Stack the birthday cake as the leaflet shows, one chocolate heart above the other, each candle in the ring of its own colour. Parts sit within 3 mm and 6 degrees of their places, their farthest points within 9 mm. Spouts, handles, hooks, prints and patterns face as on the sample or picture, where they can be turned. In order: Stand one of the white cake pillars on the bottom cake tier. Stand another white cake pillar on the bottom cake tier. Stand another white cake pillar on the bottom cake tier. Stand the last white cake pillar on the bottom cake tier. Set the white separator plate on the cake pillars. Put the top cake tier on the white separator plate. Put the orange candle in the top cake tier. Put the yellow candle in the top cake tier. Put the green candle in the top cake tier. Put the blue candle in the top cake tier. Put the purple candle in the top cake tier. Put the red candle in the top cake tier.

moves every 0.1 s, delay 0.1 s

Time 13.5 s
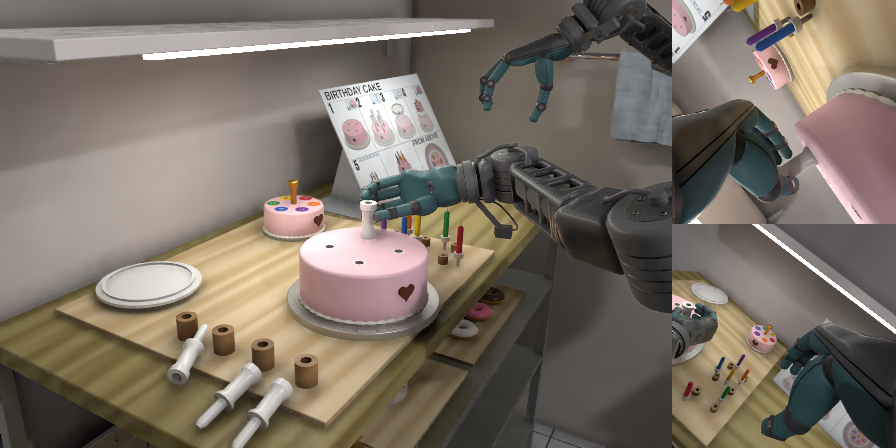C520 R578545510474596502406474523058t515510624i521583626m504584625r488584622e689532552 L516573471413517453545485412036t515480624i521429625m504429625r487431622e579552384

R518533475503481515500t500502500i500498500r500497500 L502477495i500495500r501494500
R515529478502483514500t501515498i500489499m500493499 L493473485t501500500
R510522484502487510500t499497501i500499500m500496500 L480473473e491485475
R507515489501491507500 L472476465e491483468
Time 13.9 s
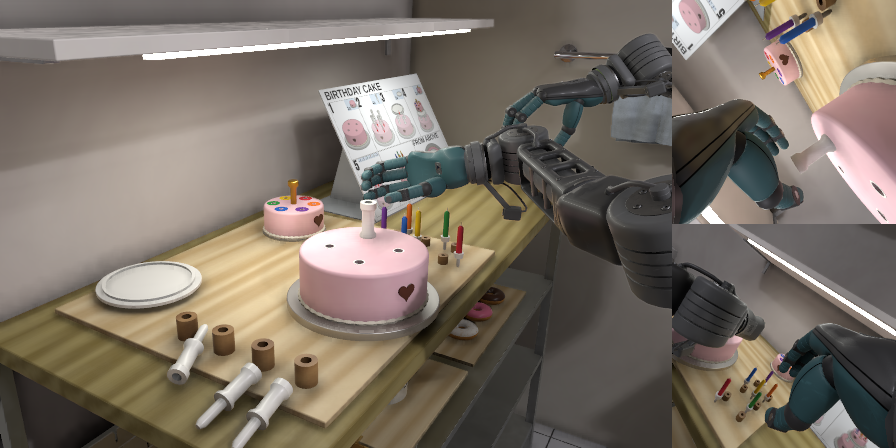C520 R585559499453588497412453496041t516521624i521576625m504580625r488580622e703541554 L514563466413517453545485412051t515486624i521421625m504420625r488421622e577548379

R503506495 L467481460e493485465
Rt500497500 L470487463
L477492472
L485495482
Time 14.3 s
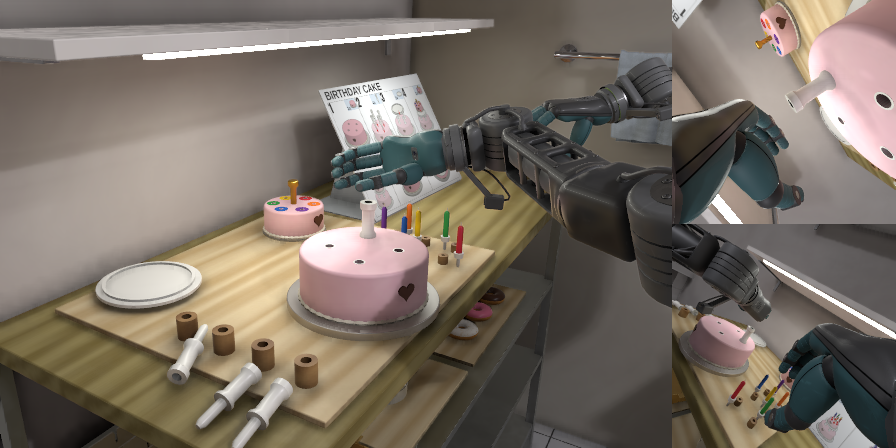C520 R585560498450586495414450492049t515515625i521579626m504580625r488580622e705542554 L503557452413517453545485412050t515486624i521421625m504420625r488421622e575543366

L493498491
L498499497
hold
hold
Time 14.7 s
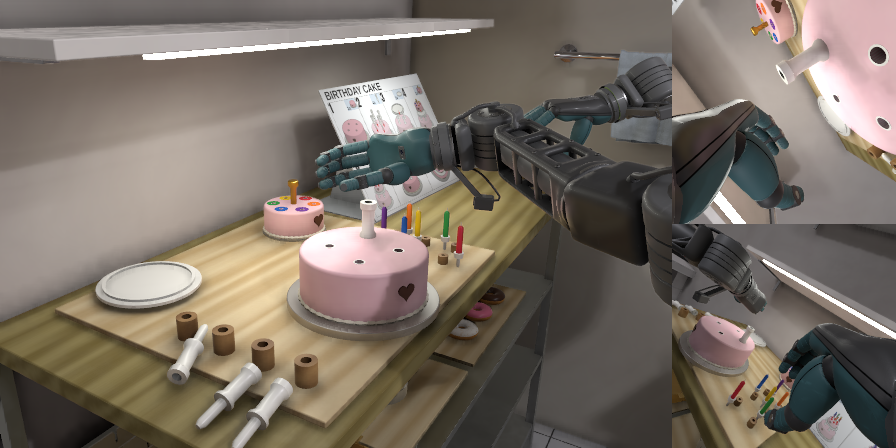C520 R585560498450587495414450492050t515515625i521579626m504580625r488580622e705542554 L501555449413517453545485412050t515486624i521421625m504420625r488421622e575543364

B503500502
B510500509
R499500500 L499500500 B521500519
B532500529
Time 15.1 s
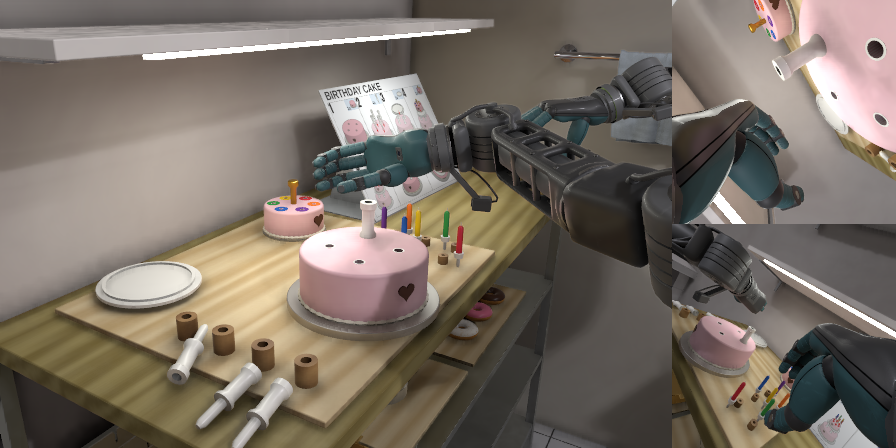C520 R581560497450587494414450490050t515515625i521579626m504580625r488580622e698542556 L497556446415517451547485413050t515486624i521421625m504420625r488421622e573543363

B543499538
B552498546
B559496553
B564493558
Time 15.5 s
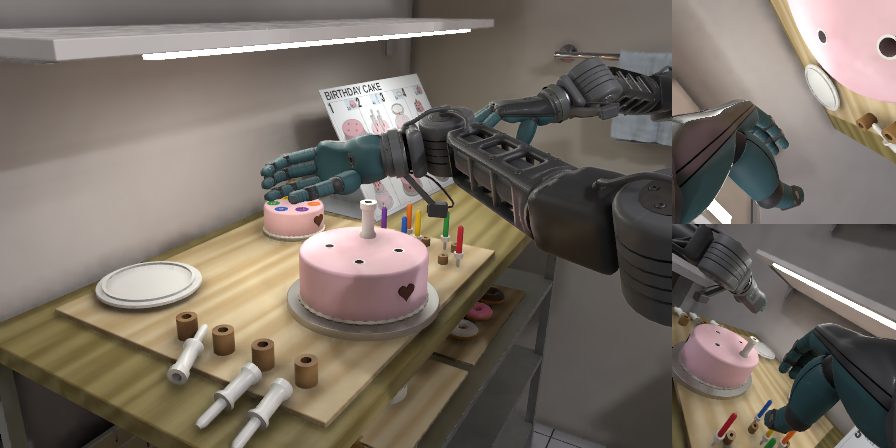C520 R554560494452587488416450479050t515515625i521579626m504580625r488580622e664542567 L478556432421517440558485420050t515486624i521421625m504420625r488421622e565543359

B566490561
B566487563
B564485562
B561483560
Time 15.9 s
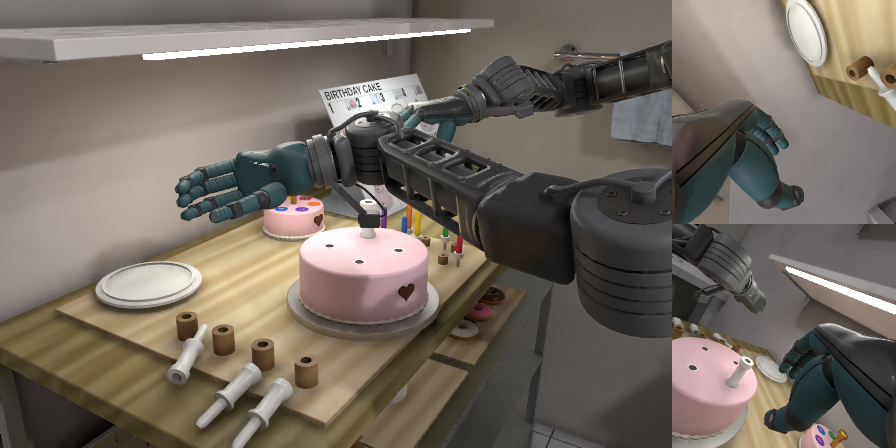C520 R518560486455587478422450463050t515515625i521579626m504580625r488580622e616542578 L456556410435517426573486433050t515486624i521421625m504420625r488421622e556543356

B555481556
B548481551
L502501501500500499500 B540483544
B531485536
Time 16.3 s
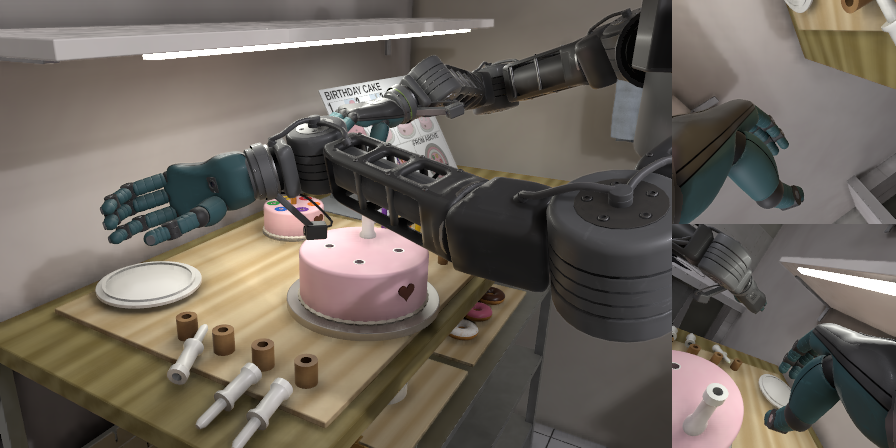C520 R496560478458587472428450452050t515515625i521579626m504580625r488580622e578542584 L446555395446517417581485444050t515486624i521421625m504420625r488421622e552543355

L501500499 B522488526
B514493516
hold
hold
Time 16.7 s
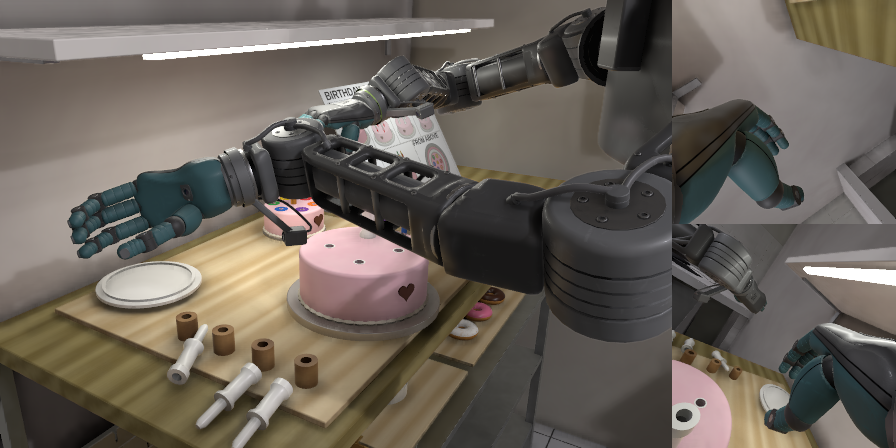C520 R491560476460587471430450449050t515515625i521579626m504580625r488580622e565542585 L443555390450517415584485447050t515486624i521421625m504420625r488421622e551543355

hold
hold
hold
hold
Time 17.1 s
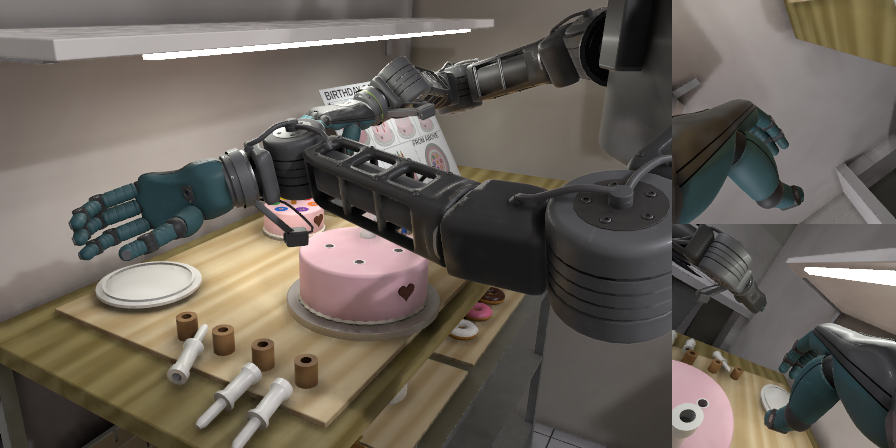C520 R492560476460587471430450449050t515515625i521579626m504580625r488580622e566542585 L444556390449517415584485447050t515486624i521421625m504420625r488421622e552543355

hold
R500501501 Li500501500m500501500
R499503508501500498500 L500502501503499499500
R499507517503499496500 L501505503507498498500
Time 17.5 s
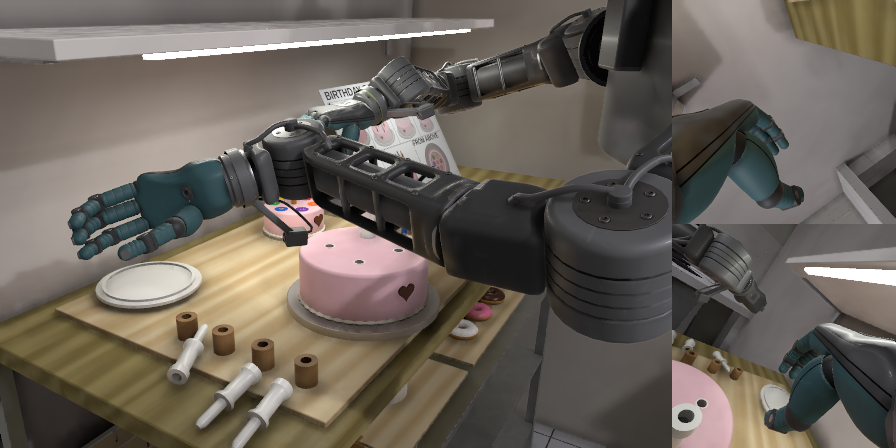C520 R492561477460587471429451449050t515515625i521579626m504580625r488580622e566542585 L444556391450518415584485447050t515486624i521421625m504421625r488421622e551543355

R499513531505498493500 L502509506513496496500
R499517539507497492500 L503512509518495494500
R498515535506498493500 L504515510522493492500
R498511525504499494500 L504517510524492492500
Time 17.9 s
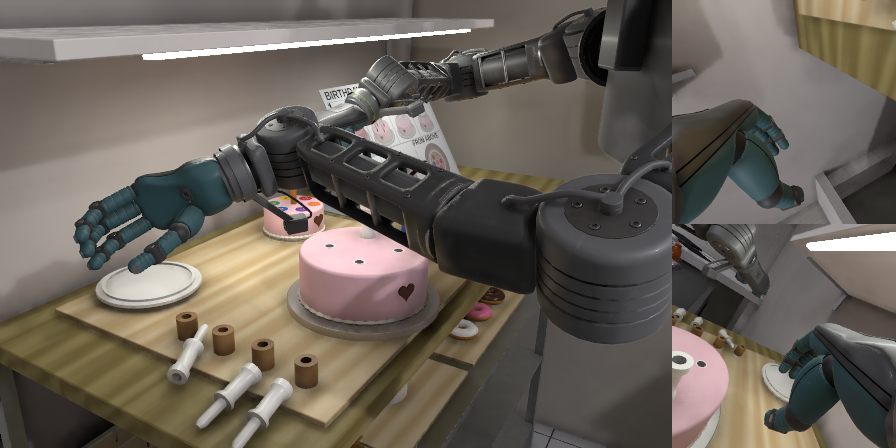C520 R491567491470593477427462443050t515515625i521579626m504580625r488580622e572535592 L446562394458542419586491451050t515486624i521421625m504421625r488421622e550545358

R499505512 L503517509525492492500
R500501504 L504518509525493491500
L504518509525493491500
L504519508526492491500e501506503
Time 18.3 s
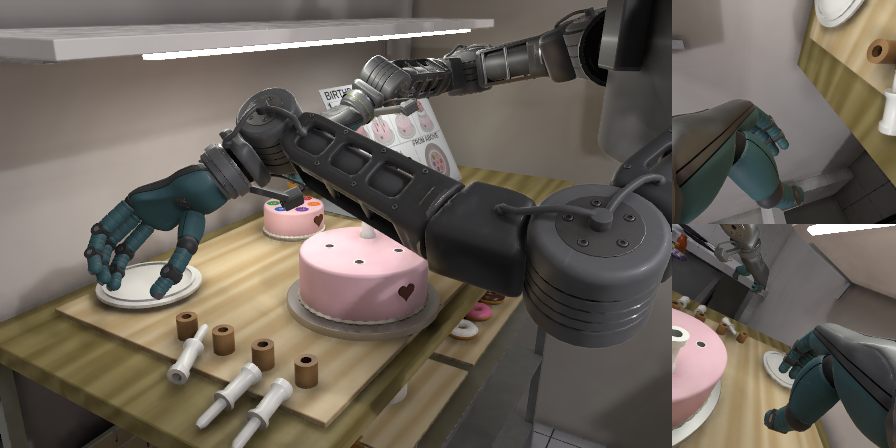C520 R491568494473594479426465442050t515515625i521579626m504580625r488580622e573534593 L448571399476576439591497459050t515486624i521421625m504421625r488421622e550548361

L503519508526492492500e502506502
L503518508525492492500
L503519508525492491500
R500501500 L503519508525492491500
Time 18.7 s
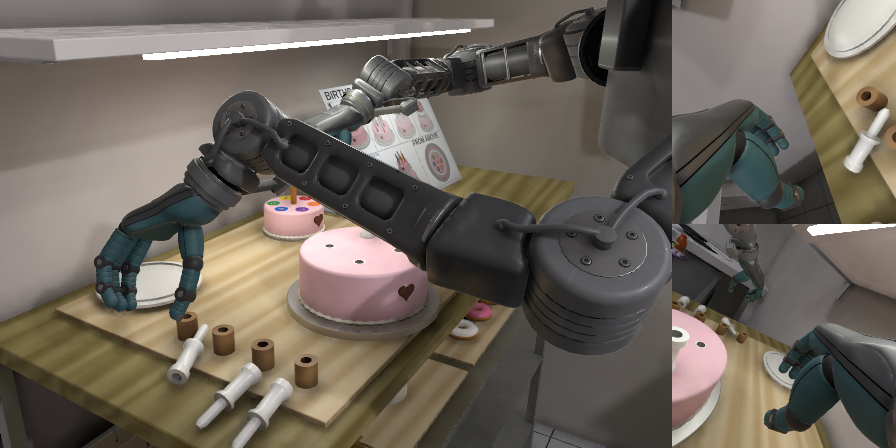C520 R491568494473594479426465442050t515515625i521579626m504580625r488580622e573534593 L450580404492595469595498469050t515486624i521421625m504421625r488421622e551551363

L503519507525492492500
L503519507525493492500
L502519507523493492500
L502517506521494493500
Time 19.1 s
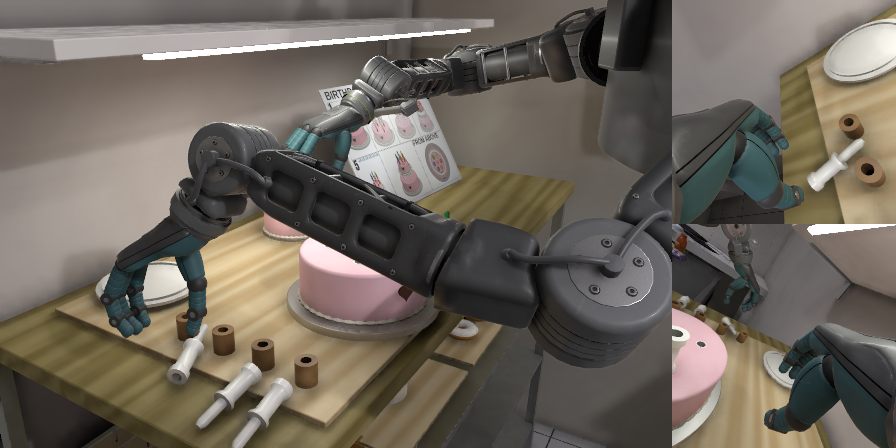C520 R491568494473594479426465442050t515515625i521579626m504580625r488580622e573534593 L451587407504600499597496477050t515486624i521421625m504421625r488421622e553556364

L501512504515495495500
L501508502510497497500
L500503501505498499500
L500502500
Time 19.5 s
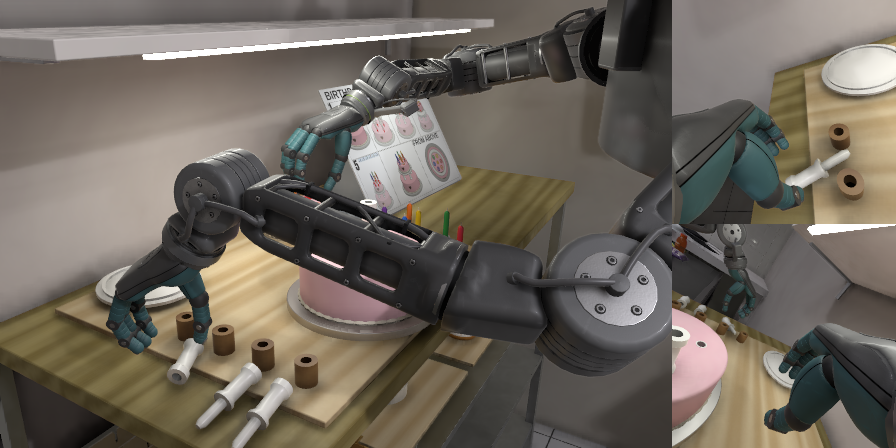C520 R491568494473594479426465442050t515515625i521579626m504580625r488580622e573534593 L452591409508598516598495482050t515486624i521421625m504421625r488421622e555559365

hold
hold
L502507501500501500500t500495500i500505500m500505500r500505500
L504514502499502500500
L504519502t500495500m500505500r500505500
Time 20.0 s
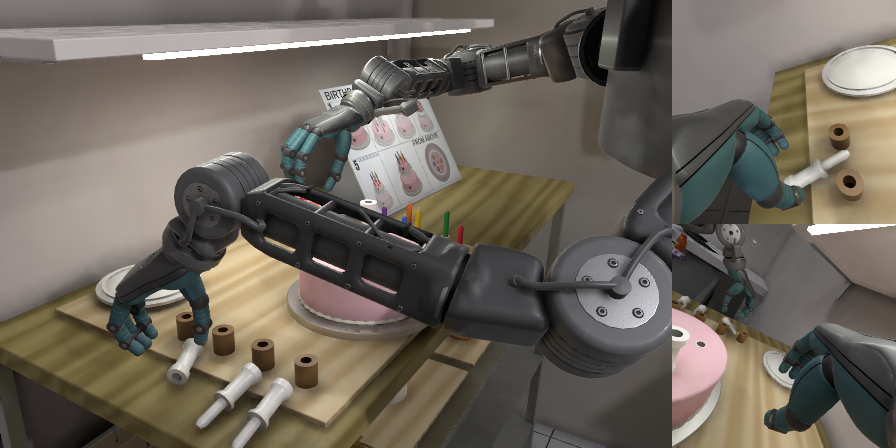C520 R491568494473594479426465442050t515515625i521579626m504580625r488580622e573534593 L452594410508598516598495481043t515483624i521425625m504425625r488424622e555560365

L503518501t500496500i500504500m500505500r500505500
L501515500t500496500i500504500m500505500r500505500
L500511500t500496500i500504500m500505500r500505500
L500506501t500496500i500504500m500505500r500505500
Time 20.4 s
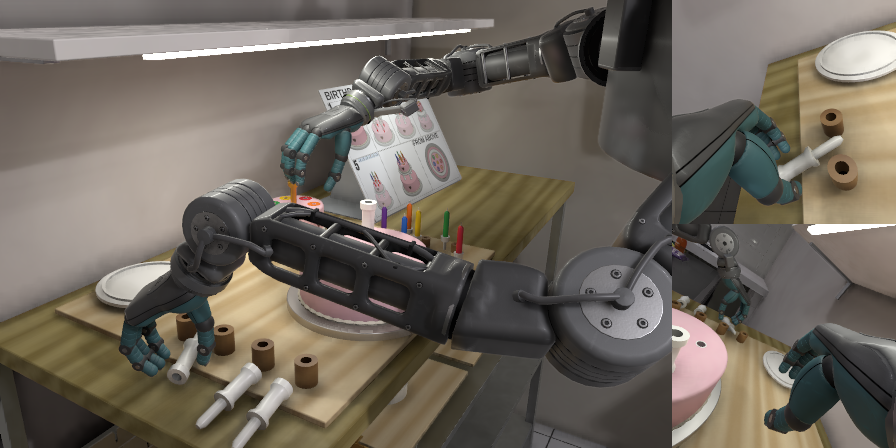C520 R491568494473594479426465442050t515515625i521579626m504580625r488580622e573534593 L453599410508598515598495480034t515479624i521429625m504430625r488429622e557562365

Lt499496500i500504500m500505500r500505500
L500500500t499496500i500504500m500505500r500505500
Lt500496500i500504500m500505500r500505500
Lt500495500i500504500m500505500r500505500
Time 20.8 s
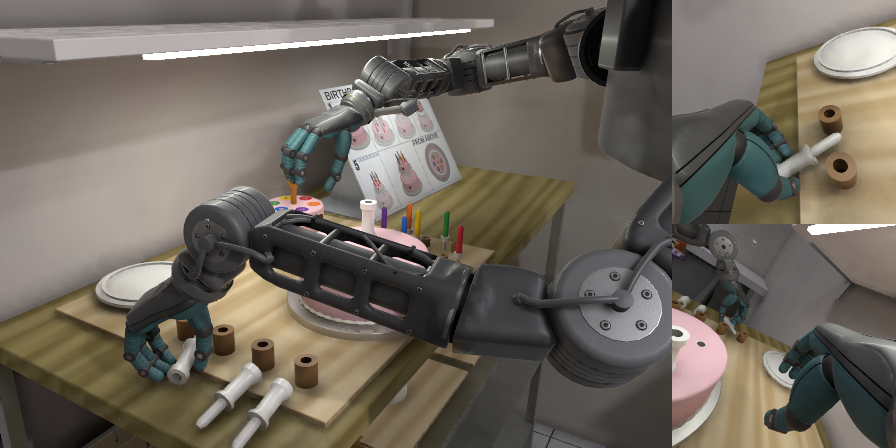C520 R491568494473594479426465442050t515515625i521579626m504580625r488580622e573534593 L453600410508598515598495480024t515474624i520434625m504437625r488436622e557562365

Lt500495500i501504500m500505500r500505500
Lt500495500i501504500m500505500r500505500
Lt500500499i500504500m500503500r500505500
Lt500498499i499500500m500501499r500504500
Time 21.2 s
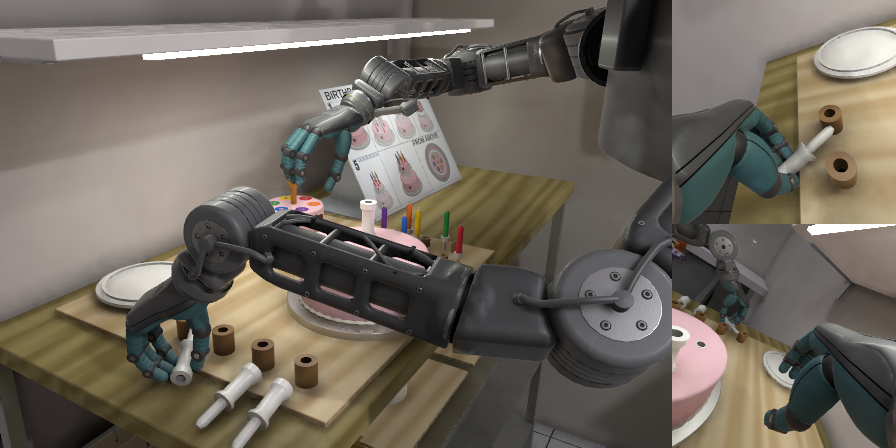C520 R491568494473594479426465442050t515515625i521579626m504580625r488580622e573534593 L453600410508598515598495480017t515471625i521438625m504441626r488442622e557562365

Lt501490498i499503499m501502499
Lt502482495i500506498m501504498
L500496500t502478493i500510496m501506497
L501490501t501480493r500504498
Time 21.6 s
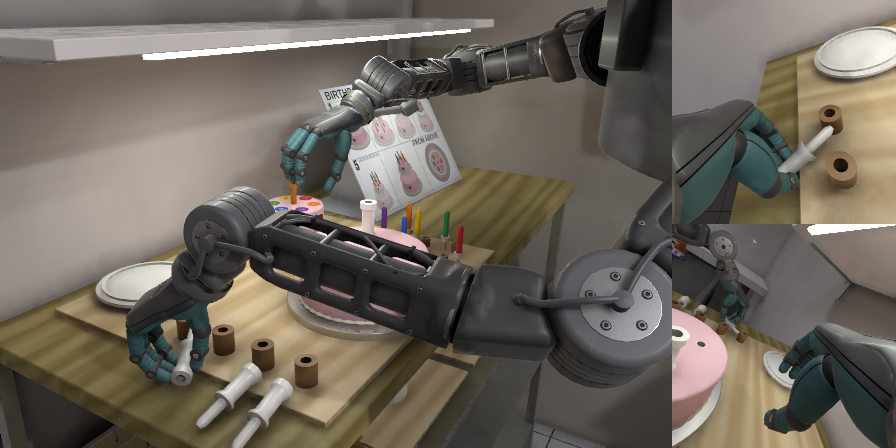C520 R491568494473594479426465442050t515515625i521579626m504580625r488580622e573534593 L453600410508598515598495480015t515469624i521438625m504440626r488443622e557562365

L505480504500503504500t501481494i500511496m500507497
L511473507499507509500t501484495i500509497
L519469510497512514500t500487496i500507498m500505498r501502499
L525469513496515518500e523500473
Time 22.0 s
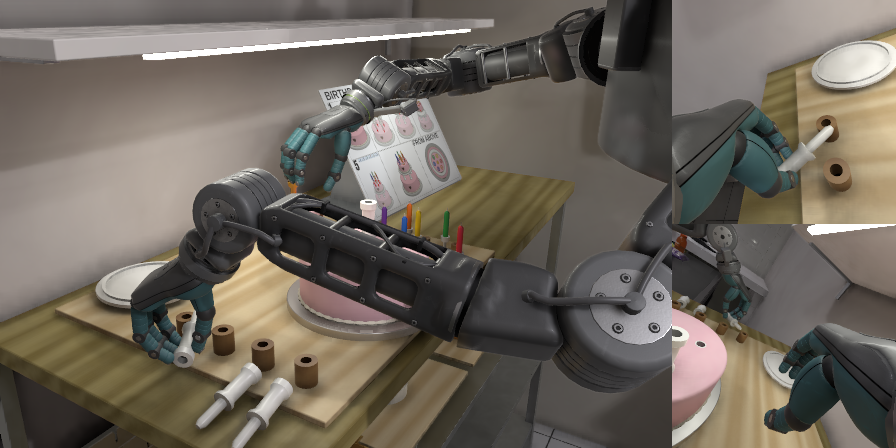C520 R491568494473594479426465442050t515515625i521579626m504580625r488580622e573534593 L456592412501599514597503474014t516469624i521438625m504441625r487445621e561562360

L529473516496517521500t500485496i499508498r500501500e527500471
L530477516496518522500t500483495i499509497m500506498
L530479516496518522500t501481494i499510497
L529479516496518522500i500511496m500507497r501502499
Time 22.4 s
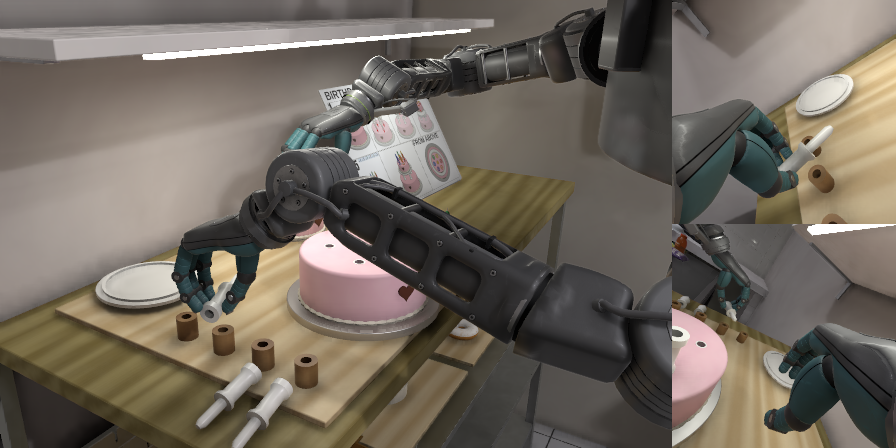C520 R491568494473594479426465442050t515515625i521579626m504580625r488580622e573534593 L467580418474596510582528451014t516469624i521438625m504441625r487445621e572562349

L529480516496518522500t501481493r501503499
L529480516496518522500
L529482516496518522500
L529484515496518522500
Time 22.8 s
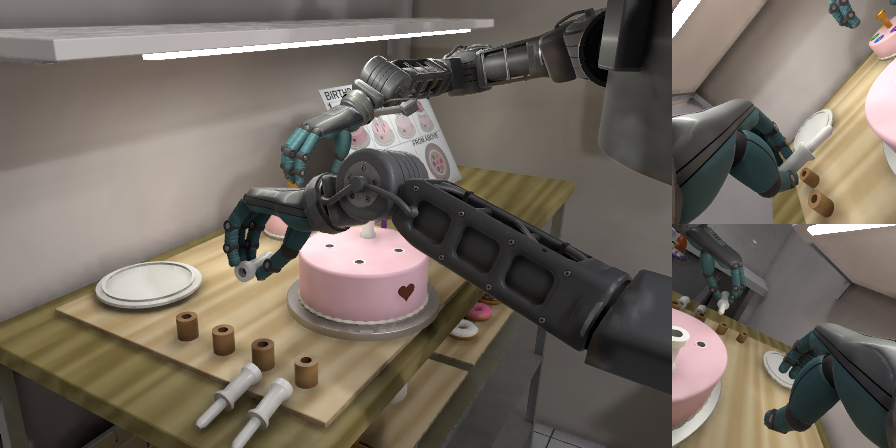C520 R491568494473594479426465442050t515515625i521579626m504580625r488580622e573534593 L478571425447584514555546430014t516469624i521439625m504441625r488445621e582558340

L529487514496517522500
L528490514496518522500
L528492516496518522500
L527493515496518521500
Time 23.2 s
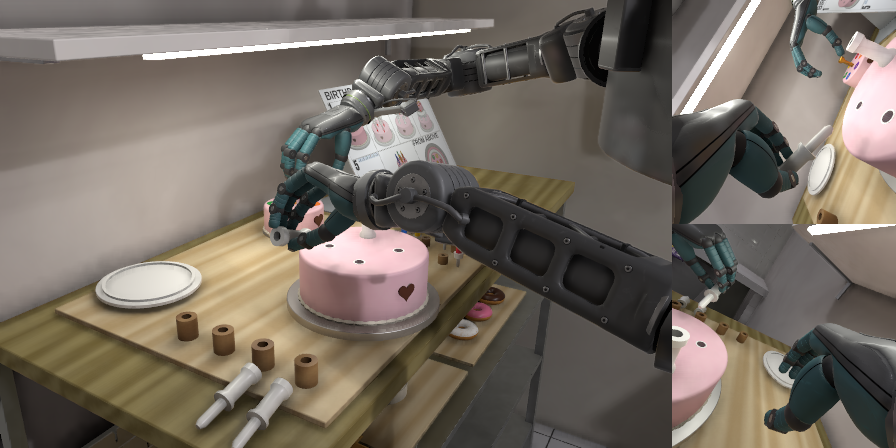C520 R491568494473594479426465442050t515515625i521579626m504580625r488580622e573534593 L490566432428565526518553417014t516469624i521439625m504441625r488445621e589549332

L524494514496516519500
L520495510496514518500
L521496511497514518500t499482494i499509497m500506498r500502499
L524496512496516519500t499486496i499508498m500505498r500501500
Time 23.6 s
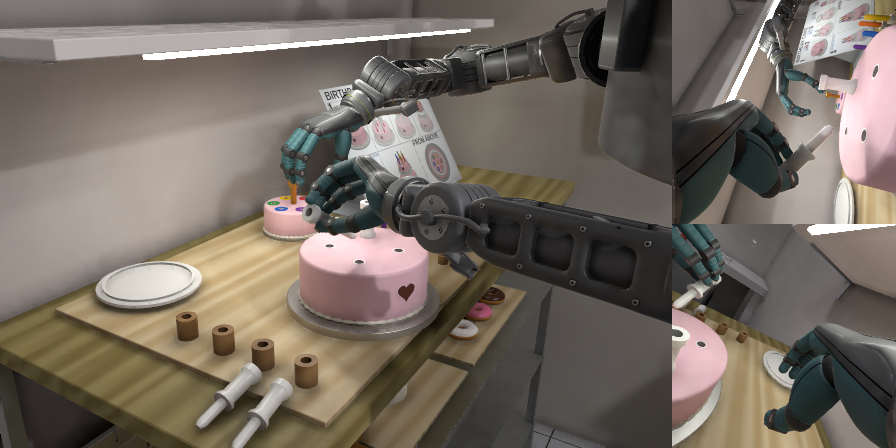C520 R491568494473594479426465442050t515515625i521579626m504580625r488580622e573534593 L500562438419542541481548414014t516469624i521439625m504441625r488445621e586534327

L527497515495518520500t499487496i500507498
L527498515495518521500t499485495i500509497
L526499515496518522500t500482495m500506498r500502499
L526500515495518522500t500480493i499510496m500506497
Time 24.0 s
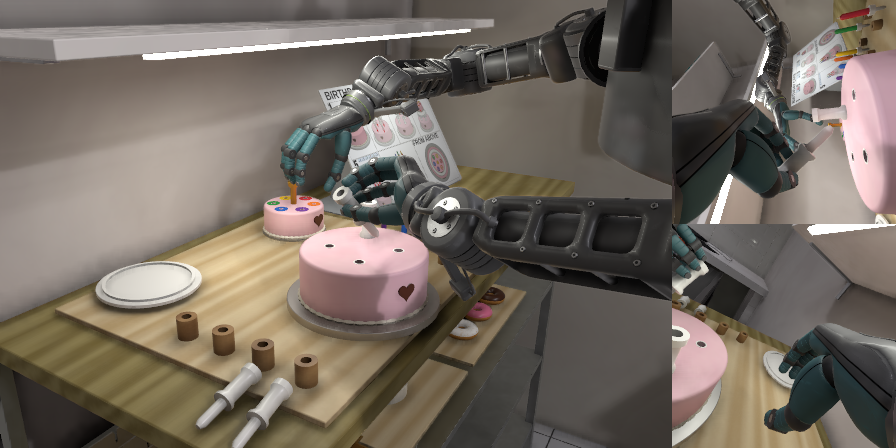C520 R491568494473594479426465442050t515515625i521579626m504580625r488580622e573534593 L510560444421524557452534419014t515469624i521439625m504441625r488445622e584529327

L525501514495518522500
L524502514495517521500
L520503512496515518500r501502499
L515503509497511513500t500483494i500510497
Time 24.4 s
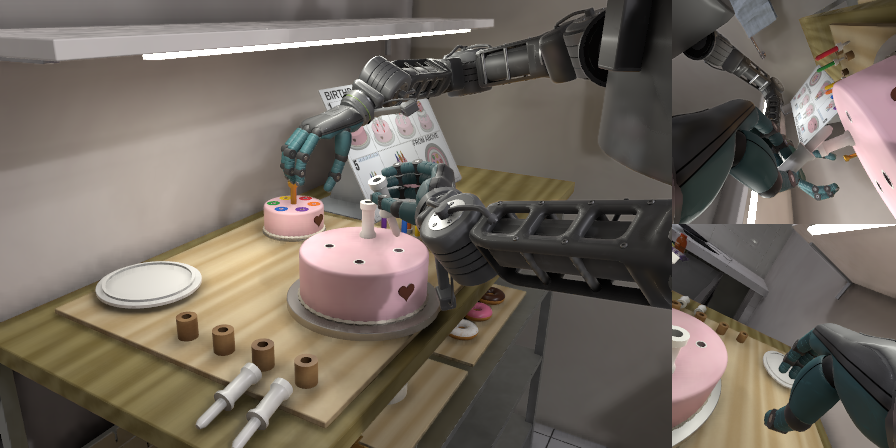C520 R491568494473594479426465442050t515515625i521579626m504580625r488580622e573534593 L521560451435504576425507435013t515468624i520438625m504441625r487445621e581529328

L509503505498507508500t499487496i500508498m500505498
L504501503r500501500
L501500501500501501500
hold
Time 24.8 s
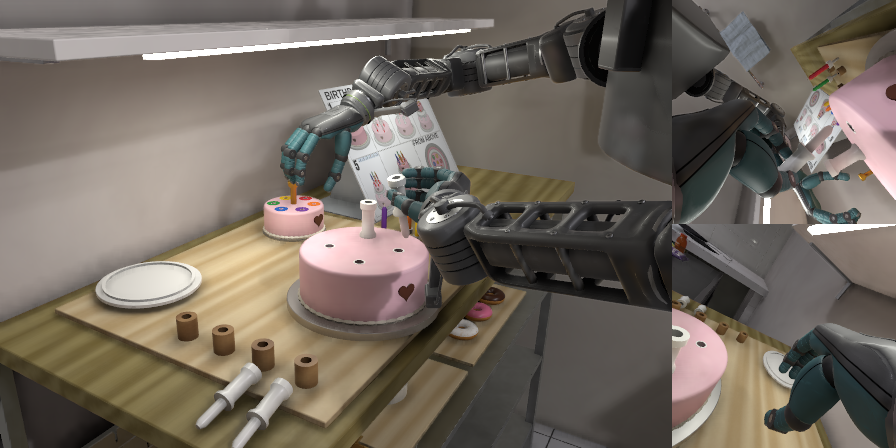C520 R491568494473594479426465442050t515515625i521579626m504580625r488580622e573534593 L524560453439501580420500439014t515469624i521439625m504441625r488445621e580530329

hold
L500500500499500503500
L500501500497500506500
L501502499495500510500
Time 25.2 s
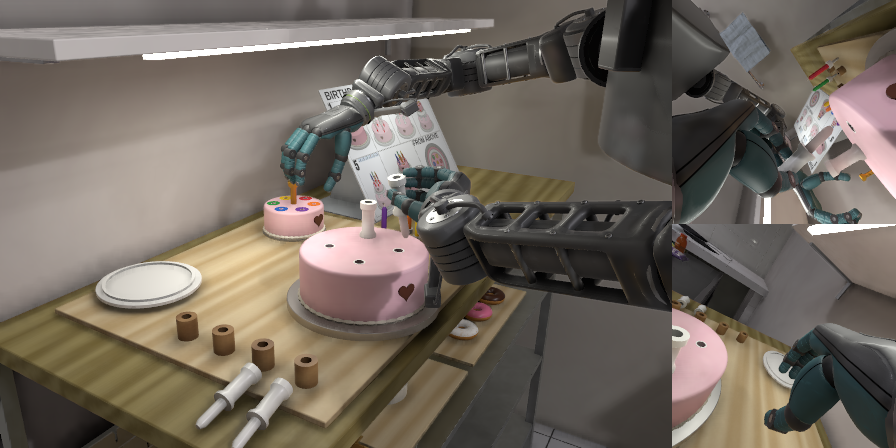C520 R491568494473594479426465442050t515515625i521579626m504580625r488580622e573534593 L524561453440499580420495440014t515469624i521439625m504441625r488445622e580529329

L501504499494500512500
L501506499495500510500
L501506500497500507500
L501508500
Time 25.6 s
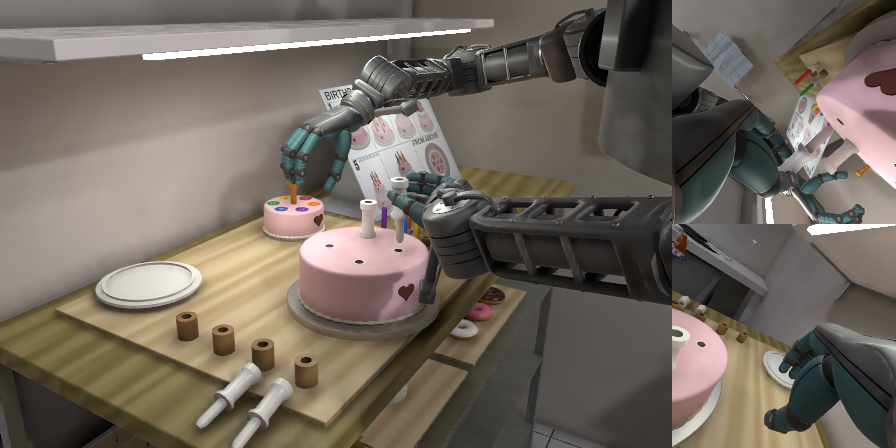C520 R491568494473594479426465442050t515515625i521579626m504580625r488580622e573534593 L524562452440496580422480440014t515469624i521439625m504441625r488445622e580529329

L500509500499500501500
L500511500
L500513500
L500515500
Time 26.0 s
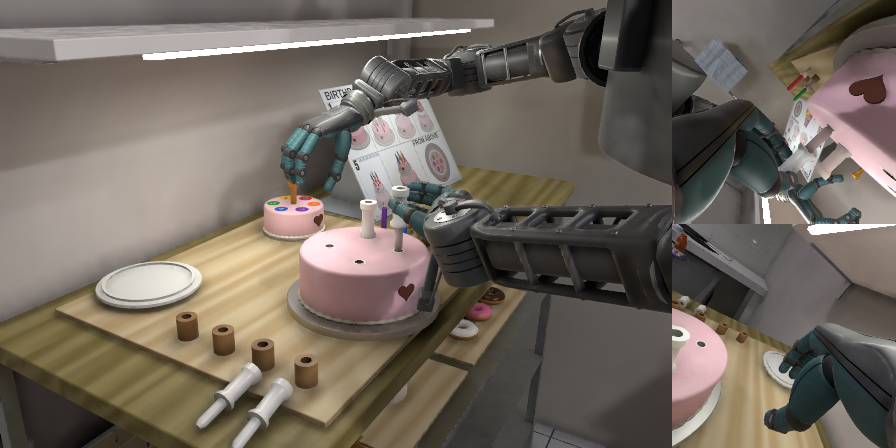C520 R491568494473594479426465442050t515515625i521579626m504580625r488580622e573534593 L525566453440496580422479441014t515469624i521439625m504441625r488445622e580531329

L500517500t499485496r500502499
L500518500t500483495i500509497
L500518499t501481494i500510497r501503499
L500515499t501480493m501506498
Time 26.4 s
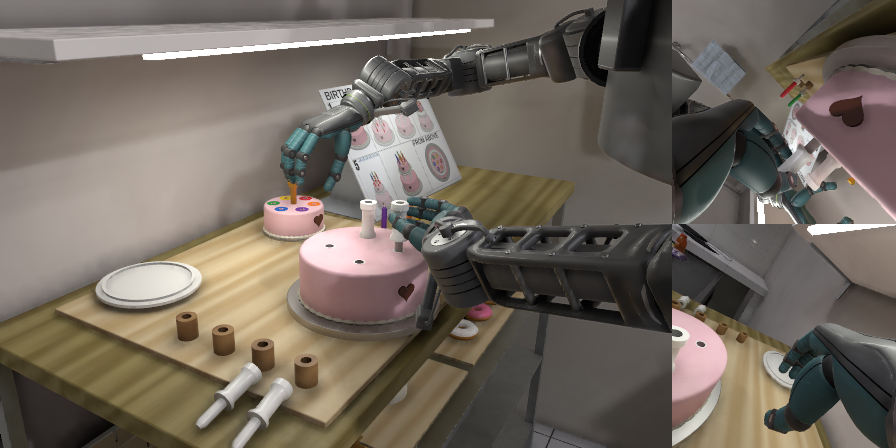C520 R491568494473594479426465442050t515515625i521579626m504580625r488580622e573534593 L525573453440496580422479441014t514469624i520439625m503441625r487445622e579534330

L500512499
hold
hold
hold
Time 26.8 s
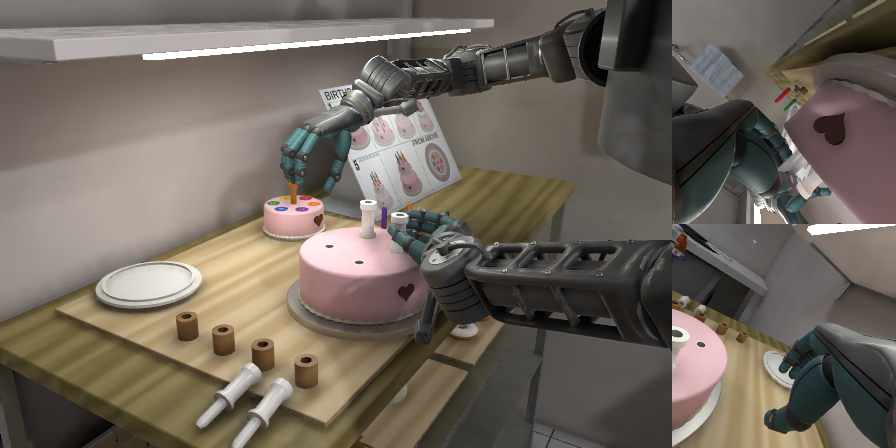C520 R491568494473594479426465442050t515515625i521579626m504580625r488580622e573534593 L525575453440496580422479441014t514469624i521439625m504442626r488445622e579535331

L500503500
Lt501485495i500508497m500504498
L500502500500500500500t500495499i500503499m500501499r500501500
L500501500t500501500i500499500m500499500r500499500
L500500499t500503500i500496500m500497500r500496500
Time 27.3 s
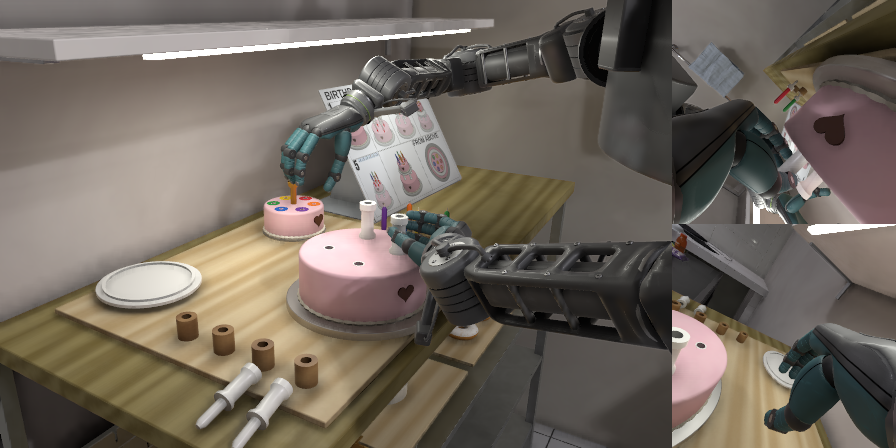C520 R491568494473594479426465442050t515515625i521579626m504580625r488580622e573534593 L525576453440496580422479441016t514471625i521438625m504441626r488444622e579535331

L500499499t500504500i500495500m500495500r500496500
L502497497t501516500i500482500m500486500r500479500
L504495494t501514500i500485500m500486500r500482500
L506494488499501500500t501510500m500486500r500487499
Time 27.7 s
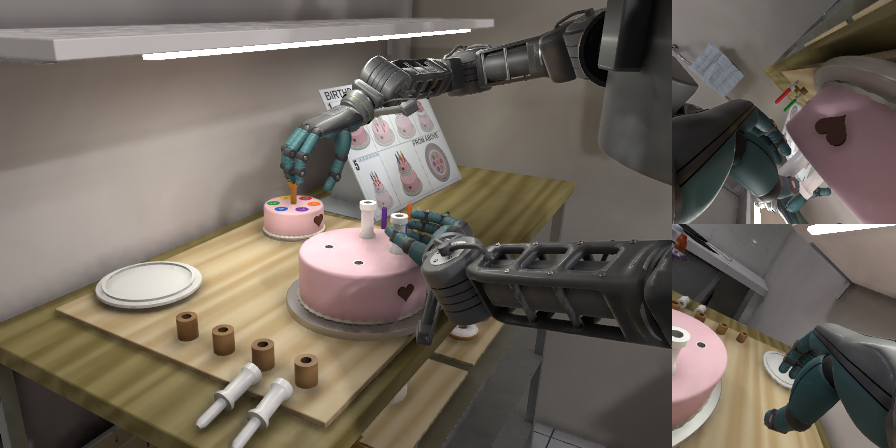C520 R491568494473594479426465442050t515515625i521579626m504580625r488580622e573534593 L525575451440496580422479441041t515482625i521424625m504429626r488428622e580534330

L506493484497502499500r500493499
R500500500 L501492479492504498500
L493493476488506498500
L483495473482509497500
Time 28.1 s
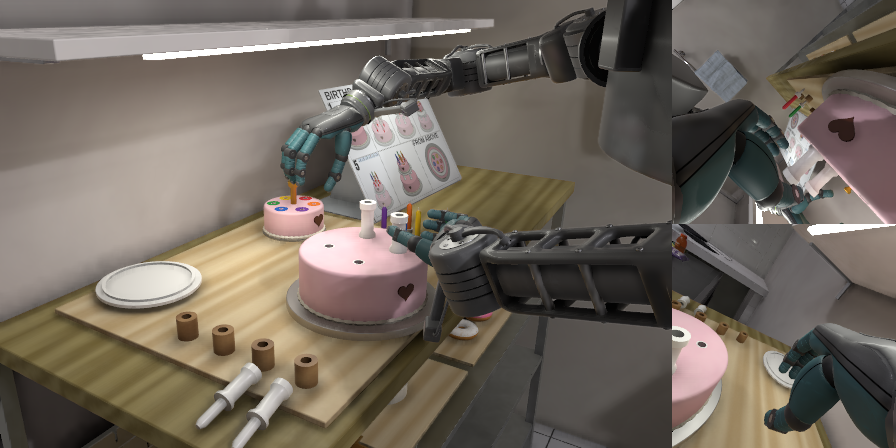C520 R491568494473594479426465442050t515515625i521579626m504580625r488580622e573534593 L526572443444505583419475447049t515485625i521421625m504421626r488421621e584527327

L477498472478510495500
L472499471475511495500
L472502471474512495500
L471505472474512495500
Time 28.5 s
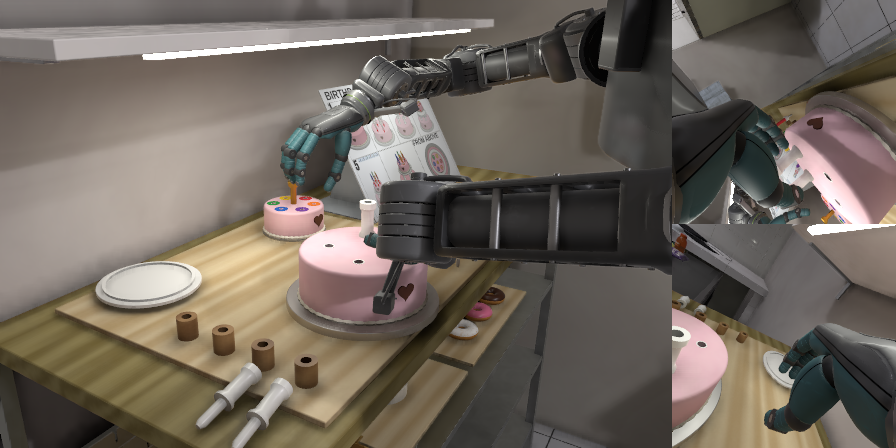C520 R491568494473594479426465442050t515515625i521579626m504580625r488580622e573534593 L517573431459536584410466471049t515485625i521421625m504421626r488421621e578521329

L472507473474511495500
L472509473474511495500
L473511473474512495500e462487525
L473512474474512494500e462487529
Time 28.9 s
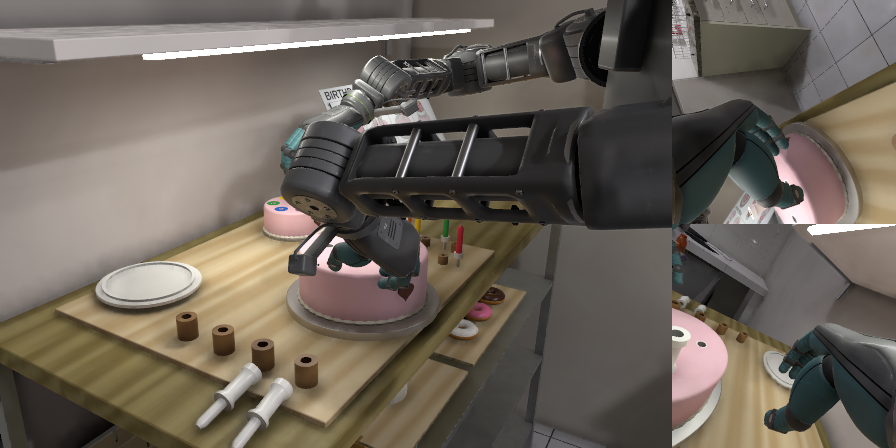C520 R491568494473594479426465442050t515515625i521579626m504580625r488580622e573534593 L506578419476567570405467499049t515485625i521421625m504421626r488421621e564517337

L473511474475512495500e463487532
L473512474475512495500e464491535
L473513474474512495500
L474513475474512495500
